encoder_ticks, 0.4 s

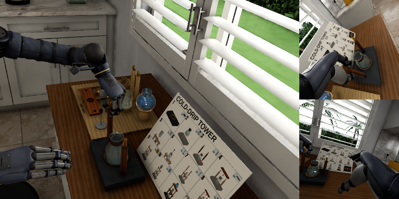R joints 67 66 -61 112 -93 25 -160, 578 -165 1040, 30 61 -73, 76 31 57, 96, tips 15 -12 123, 21 106 124, 4 106 125, -13 107 122, -28 104 102. L joints 61 46 -44 107 59 -85 26, 576 205 957, 0 0 -100, -94 34 0, 14, tips 14 -30 124, 24 -58 125, 6 -59 125, -10 -42 56, -21 -40 54. Torso joints 614. Base. Camera 916 -548 1562, -21 81 -55, 94 31 10
2806,2801,1357,3320,989,2328,228,96,15,-12,123,21,106,124,4,106,125,-13,107,122,-28,104,102,2744,2568,1546,3260,2716,1084,2341,14,14,-30,124,24,-58,125,6,-59,125,-10,-42,56,-21,-40,54,614,0,0,2048

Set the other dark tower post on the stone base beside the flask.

2806,2801,1357,3320,989,2328,229,96,15,-12,123,21,106,124,4,106,125,-13,107,122,-28,104,102,2742,2569,1546,3260,2715,1086,2340,1,16,-45,120,22,-51,123,6,-53,122,-10,-43,56,-20,-40,54,614,0,0,2048
